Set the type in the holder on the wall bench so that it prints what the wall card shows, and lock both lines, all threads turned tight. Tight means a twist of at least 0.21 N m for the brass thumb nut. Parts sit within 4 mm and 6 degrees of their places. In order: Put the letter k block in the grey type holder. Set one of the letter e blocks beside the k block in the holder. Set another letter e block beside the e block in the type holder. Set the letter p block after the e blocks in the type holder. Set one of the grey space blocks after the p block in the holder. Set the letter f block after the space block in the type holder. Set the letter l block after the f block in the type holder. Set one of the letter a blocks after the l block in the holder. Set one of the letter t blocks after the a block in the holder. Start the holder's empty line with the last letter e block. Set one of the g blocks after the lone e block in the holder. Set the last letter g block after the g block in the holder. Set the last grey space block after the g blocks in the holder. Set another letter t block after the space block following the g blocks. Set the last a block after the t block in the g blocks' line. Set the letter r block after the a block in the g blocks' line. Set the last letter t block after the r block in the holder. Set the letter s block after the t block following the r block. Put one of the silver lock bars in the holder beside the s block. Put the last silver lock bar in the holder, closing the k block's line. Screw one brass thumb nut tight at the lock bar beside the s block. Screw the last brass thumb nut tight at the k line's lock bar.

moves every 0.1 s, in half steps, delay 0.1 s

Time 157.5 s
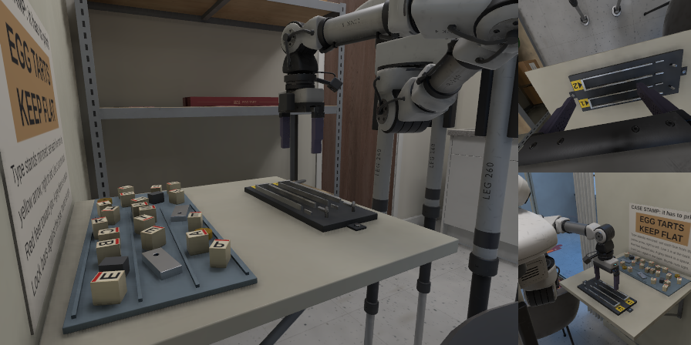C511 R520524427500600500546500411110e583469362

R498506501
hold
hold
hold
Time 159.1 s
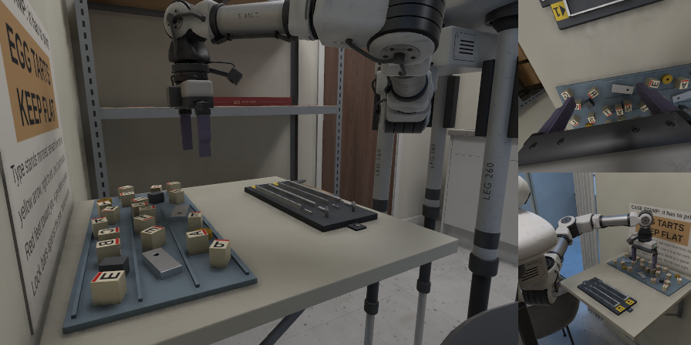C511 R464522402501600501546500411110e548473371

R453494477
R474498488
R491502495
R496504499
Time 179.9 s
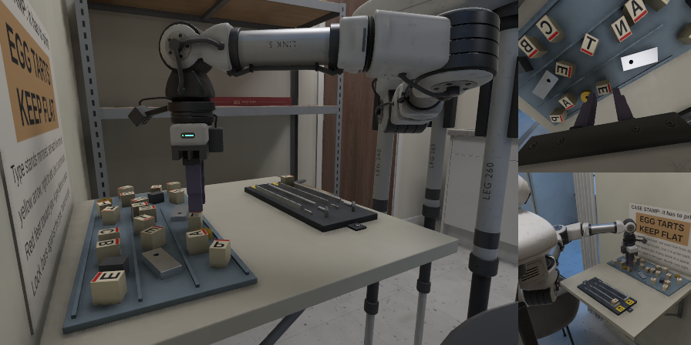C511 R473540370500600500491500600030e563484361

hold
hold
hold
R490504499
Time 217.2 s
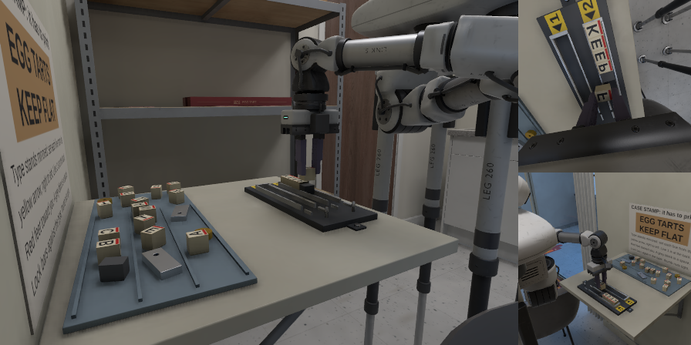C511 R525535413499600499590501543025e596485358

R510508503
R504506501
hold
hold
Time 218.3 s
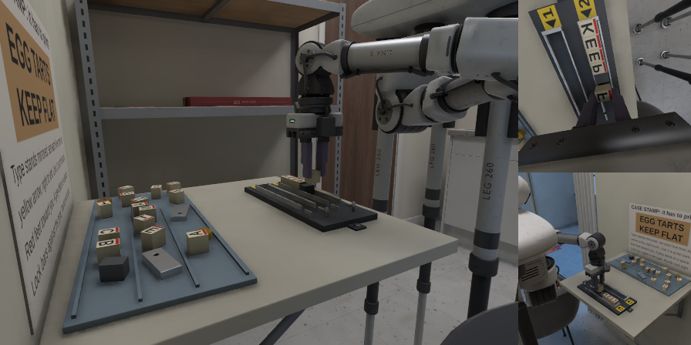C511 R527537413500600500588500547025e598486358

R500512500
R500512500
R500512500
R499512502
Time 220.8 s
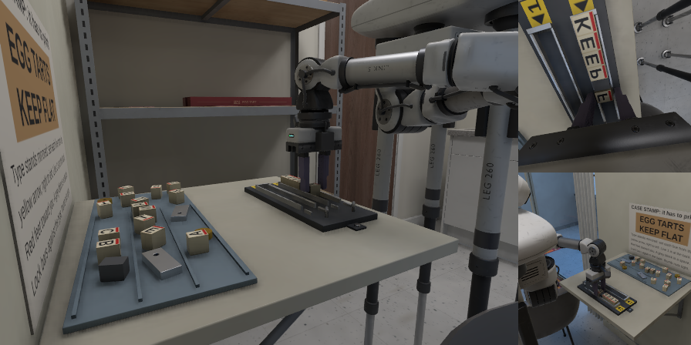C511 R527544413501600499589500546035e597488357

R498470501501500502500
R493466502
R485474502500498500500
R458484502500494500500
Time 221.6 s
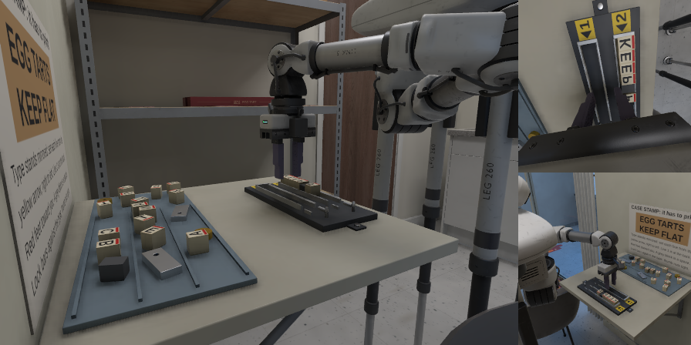C511 R510537414500600500585500553035e584483358

R364500508499482502500
R364500508499482502500
R364500508499482502500
R364498508501482502500
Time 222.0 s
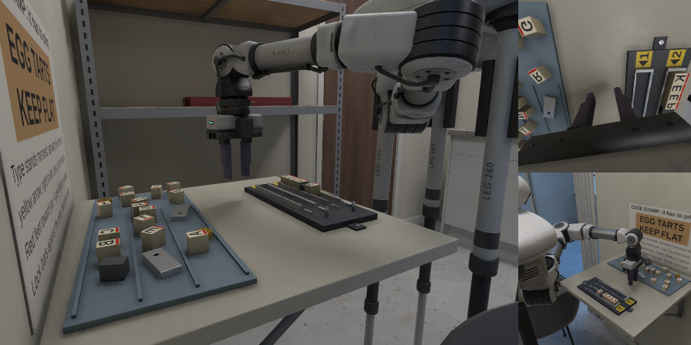C511 R482537416501600500577500563035e559480363

R364498508501482502500
R364500508499482502500
R362500508499482502500
R362502506499482502500
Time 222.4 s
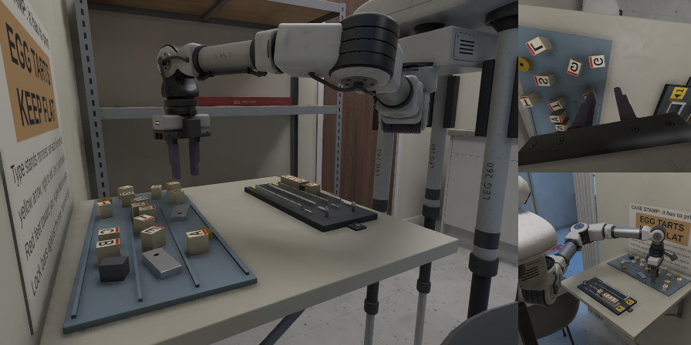C511 R455537417501600500569499573035e537481374

R364502507499482502500
R385506507499486502500
R411512504499488502500
R446516500
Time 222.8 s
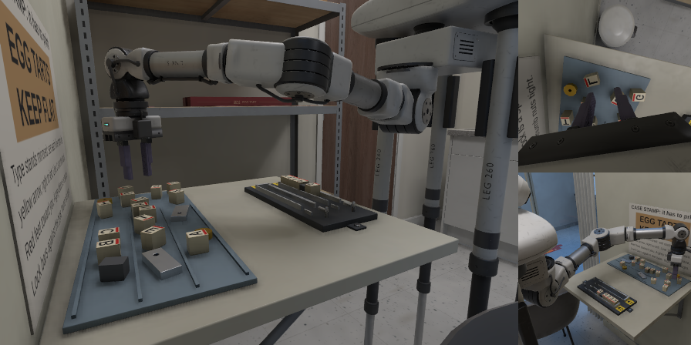C511 R429537419501600500560499580035e517484392

R471512499499496504500
R488508498
R494506498
R498506499500500500500
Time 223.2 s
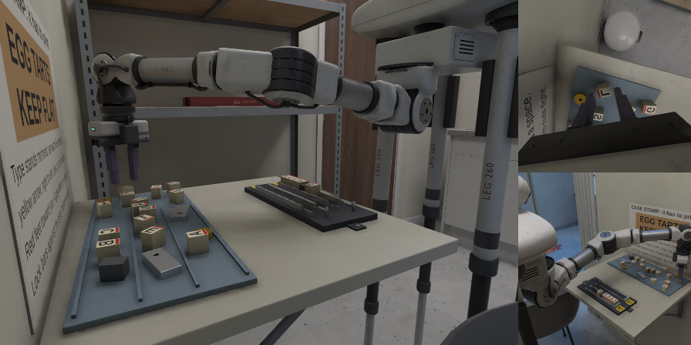C511 R424539419500600500558500582035e512487399

hold
hold
hold
R500514500
R498526499
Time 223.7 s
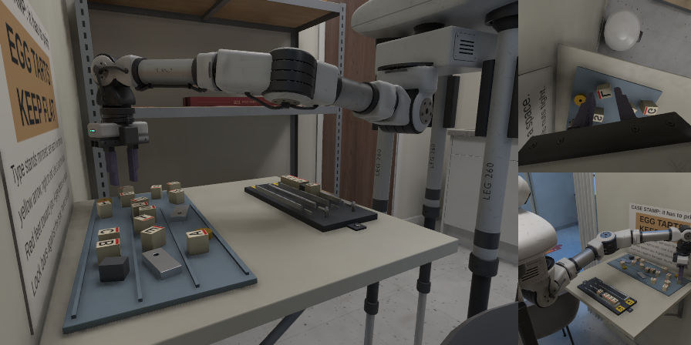C511 R424540419500600500558500582035e512487399

R499530498
R501522498500500500482
hold
hold
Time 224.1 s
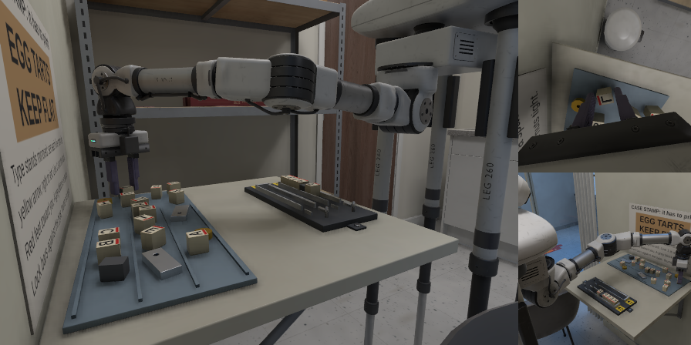C511 R424545419500600500558500582035e512489399

hold
hold
hold
hold
hold
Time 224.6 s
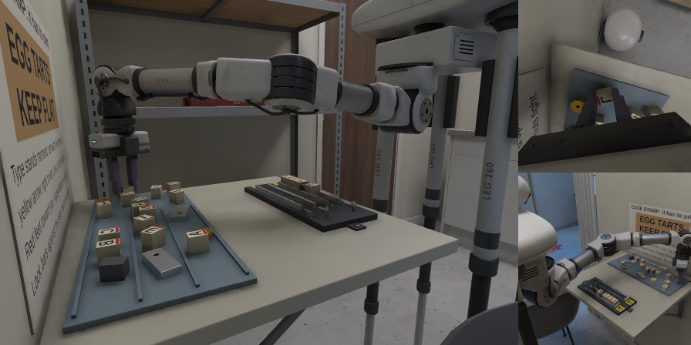C511 R424545419500600500558500582026e512490398

R500496500
R500474500
R500450500500498500500
R508448500500494500500
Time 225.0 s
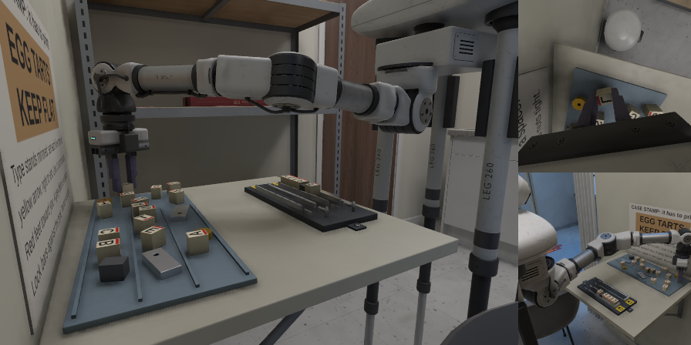C511 R424542419500600500557500582025e512489399

R521464500500486500500
R550480494500466500500
R578486490500444500500
R608492487501422498500
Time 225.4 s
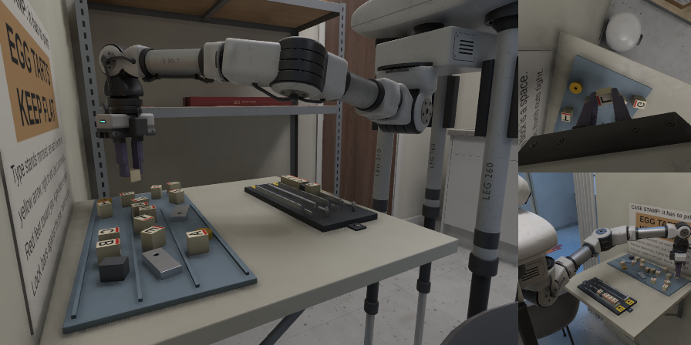C511 R430535418499600500543501590025e515484395

R627496487501408498500
R640502486502400499500e607470418
R642502487502398499500e612468428
R642502487502398499500e612470440
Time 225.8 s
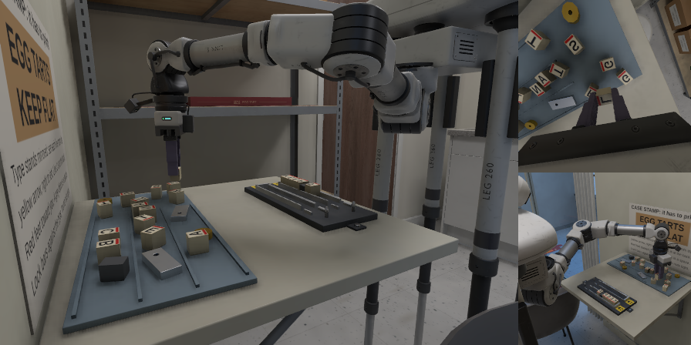C511 R456535416499600499480500598025e535477378

R642500487501398496500e613488445
R642500487501398498500e616500450
R643500485502398499500e620510455
R643500485502398499500e629496468
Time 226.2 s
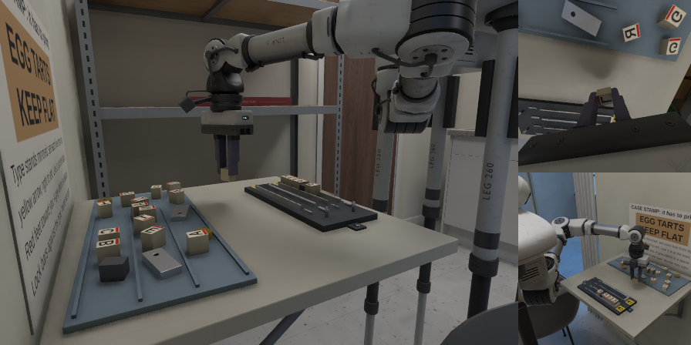C511 R485535413499600499420500560025e558474366

R641502484502398499500e636490481
R640502486501398498500e636504487
R636502487501400498500e639506497
R614502489501416498500
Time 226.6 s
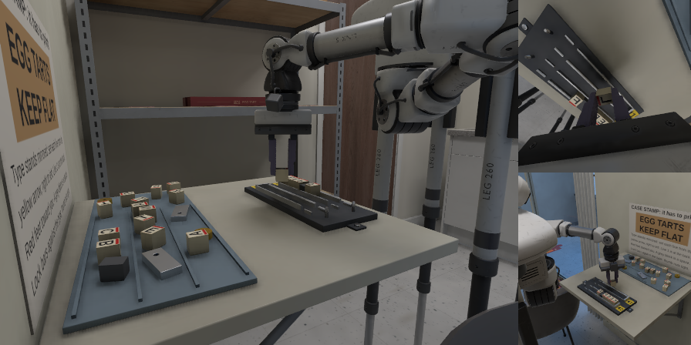C511 R513535410499600499400499493025e586474361

R586502491501436498500
R554504495501462498500
R526506497502480499500
R509508499
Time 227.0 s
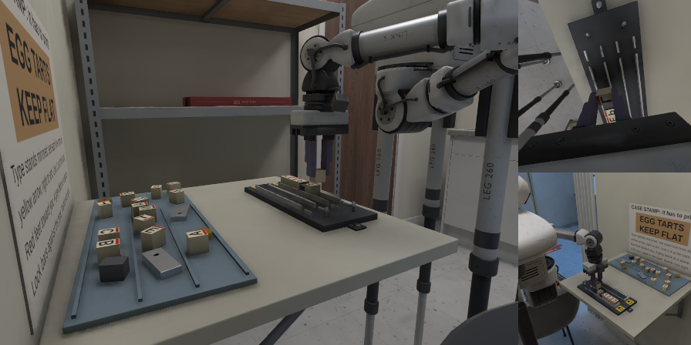C511 R529535409500600499411499455025e606472363

R502508499
hold
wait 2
R501502498
R501504496
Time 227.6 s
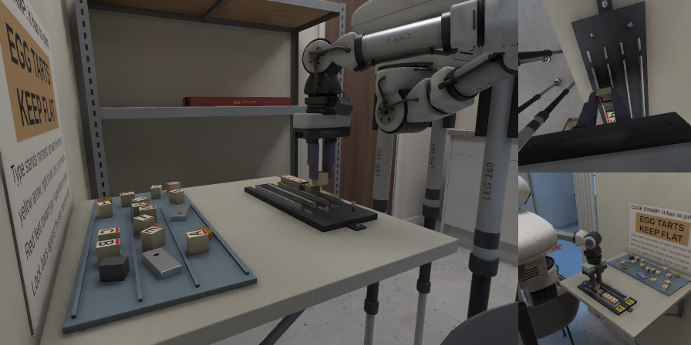C511 R530537409500600500411500454025e608473364

R501512498
R500520500
R499526502
R499526502
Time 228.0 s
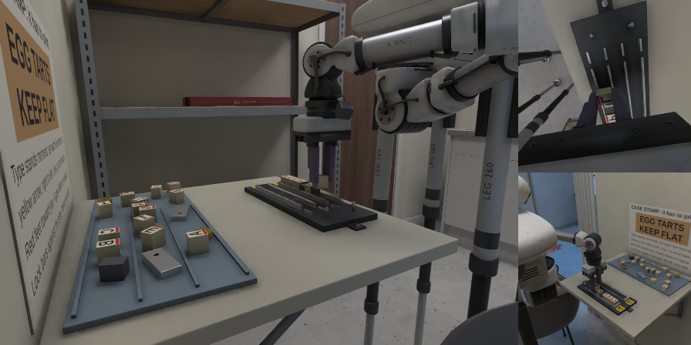C511 R530539408500600500411500454025e608473363

R499522504
R497516503
R499512502
R500506500
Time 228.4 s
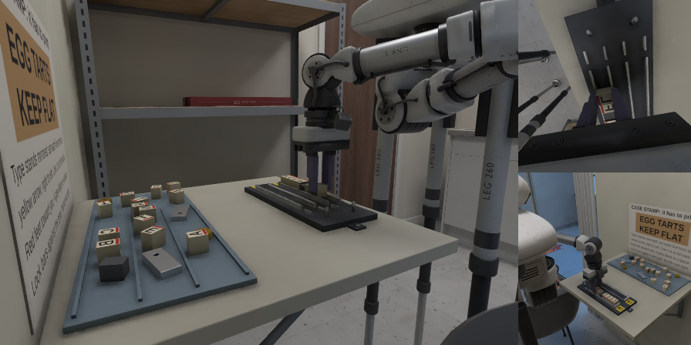C511 R529543409500600500411500454025e606475362

R500502500
hold
hold
R500502500500500500510
hold
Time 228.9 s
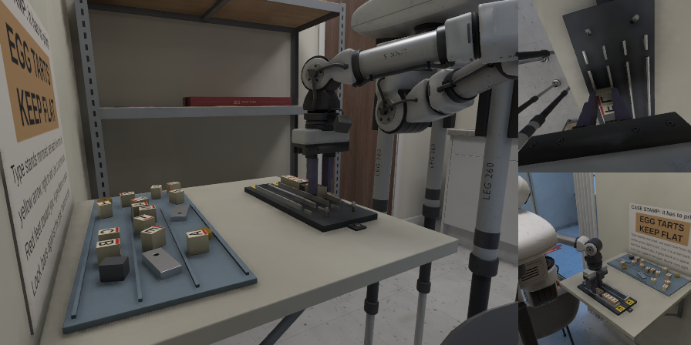C511 R529544409500600500411500454025e606475362

hold
hold
R500490500
R500470500
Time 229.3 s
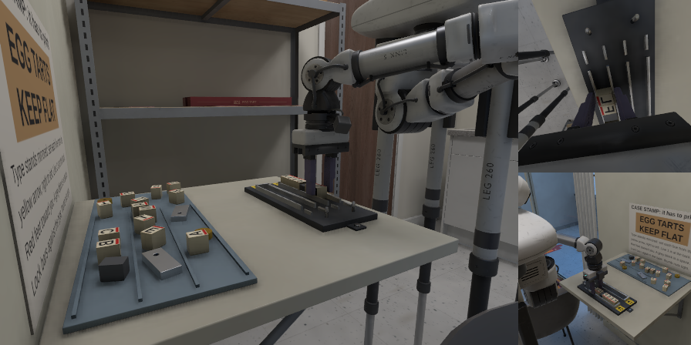C511 R529544409500600500411500454035e606475362

R497462497
R492470491
R478482475e492502498
R458488454500502500500e481508492
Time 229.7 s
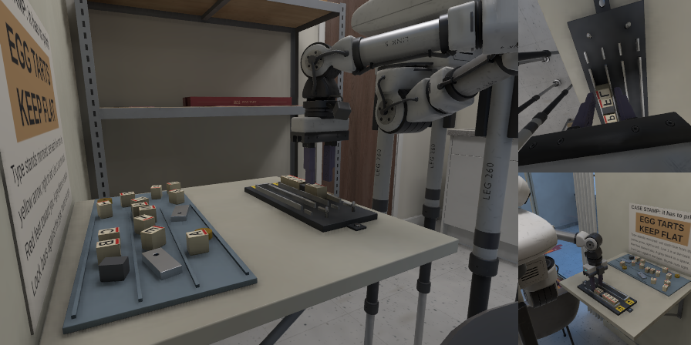C511 R528538407500600500411500454035e607473363

R436494430e466512489
R419498410500504500500e452514487
R408498399e443516487
R405498394498504501500e435516488
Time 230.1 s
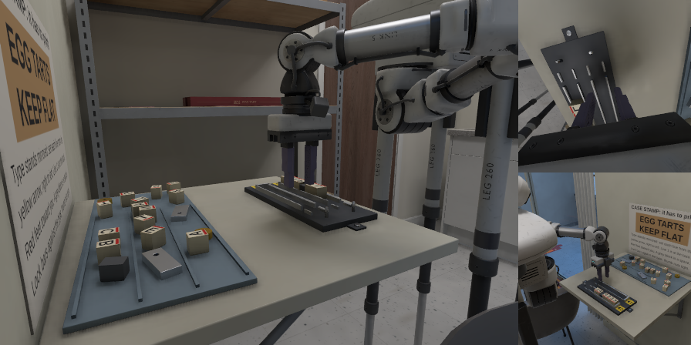C511 R515537392500600501410501455035e601475361

R405500394498504501500
R404500395498504501500
R404500395499504502500
R402500395
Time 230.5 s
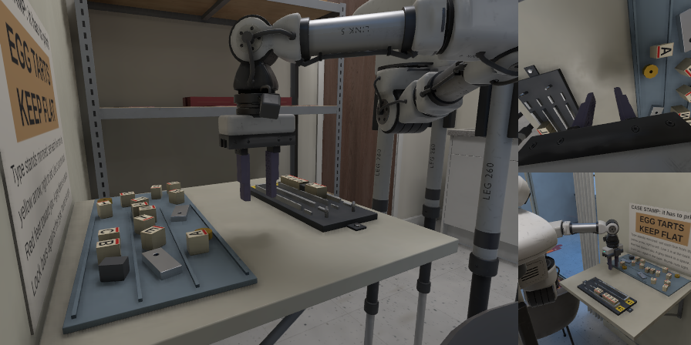C511 R495537371500600500409501458035e587478359

R412504404498504501500
R431510425
R453514448
R474510469
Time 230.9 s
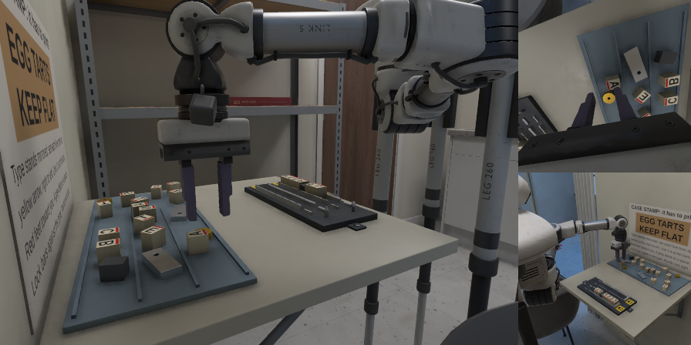C511 R480538353501600500408501460035e570482360

R488508486
R495506496
R498506499
hold
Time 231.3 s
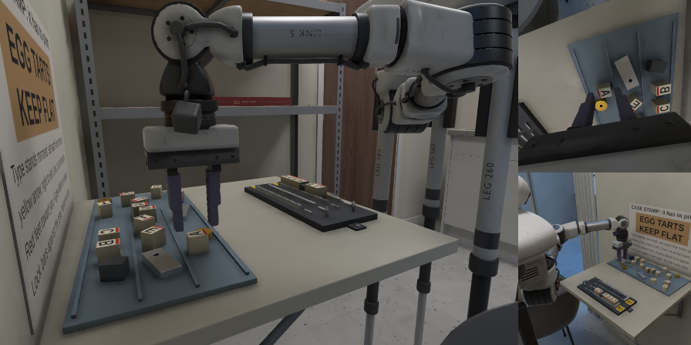C511 R477540350500600500408500460035e567483360

hold
hold
R502514501
R502526501500502500500
R502528501
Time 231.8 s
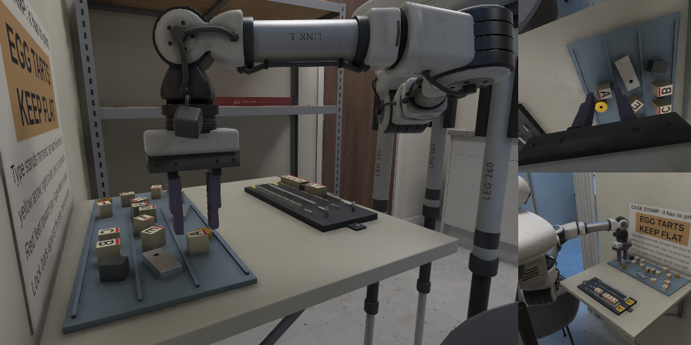C511 R477542350500600499408500460035e567484360

R500520500500500500482
R500512500
hold
hold
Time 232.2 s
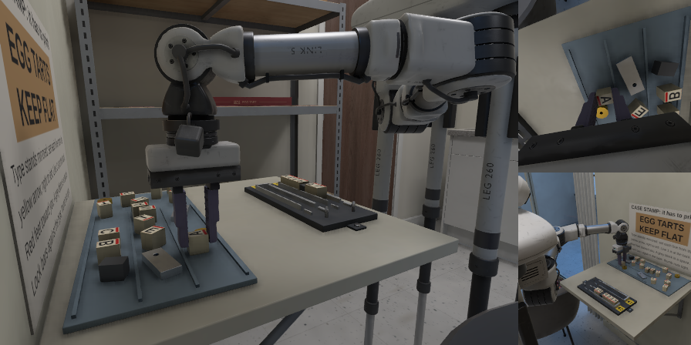C511 R477545350500600499408500460026e567486360

R500496500
R500474500
R501450502
R506448506
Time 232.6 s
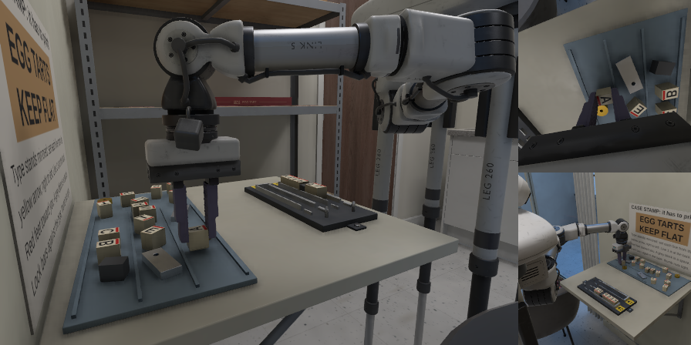C511 R477542350500600500408500460025e567485360

R515462513
R534478533
R555488554501498498500e559490493
R578494574501496498500
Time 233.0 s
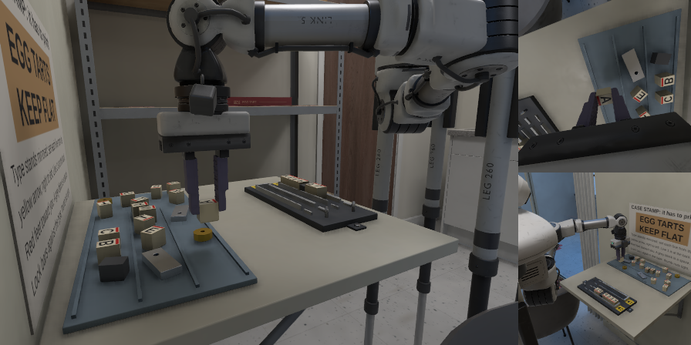C511 R482535355500600499408499460025e571480360

R591498586502496499500
R599500595502496501500
R600500597
R602502596501496498500
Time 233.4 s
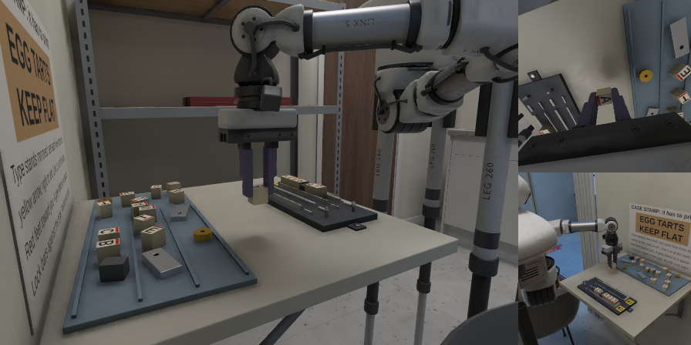C511 R500535373499600499410499457025e588477360

R600502596502496499500e580490512
R600500597502496499500e575494515
R597500594502496499500e568494517
R582502580501496498500e554492516
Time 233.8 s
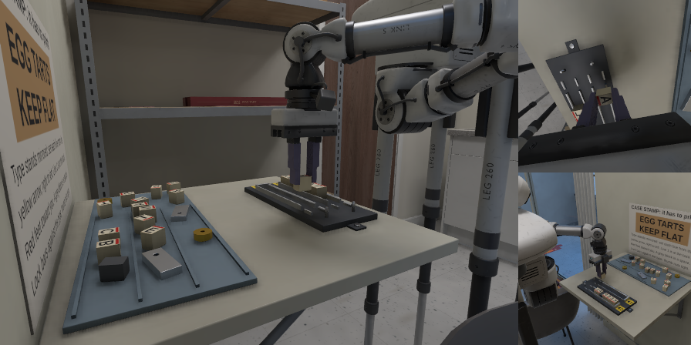C511 R521535392499600499411499455025e604474362

R562504559
R537506536
R518506518
R506506506
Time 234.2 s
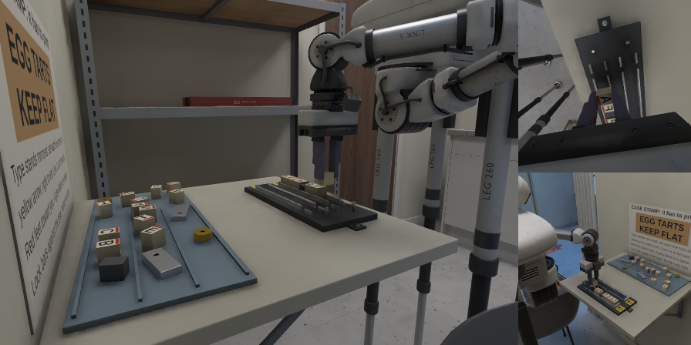C511 R532535403500600499411499454025e613473365

R501506502
R500504500
R500502500
hold
